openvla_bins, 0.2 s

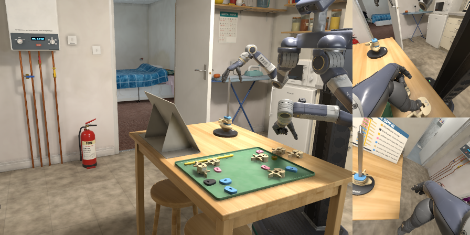R 377 -242 1938, -1 97 24, -100 0 -5, 96, tips 15 -12 123, 21 106 124, 4 106 125, -13 107 122, -28 104 102. L 567 86 1440, 53 77 35, 27 24 -93, 43, tips 15 -7 124, 15 -86 125, 6 -44 74, -10 -40 66, -21 -39 59. Base. Camera 1275, 1 -97 -25

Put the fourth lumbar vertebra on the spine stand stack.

128 128 128 128 128 128 255 128 128 128 128 128 128 128 128 128 128 128 128 128 128 128 147 147 116 129 126 125 113 128 128 128 128 128 128 128 128 128 128 128 128 128 128 128 128 128 128
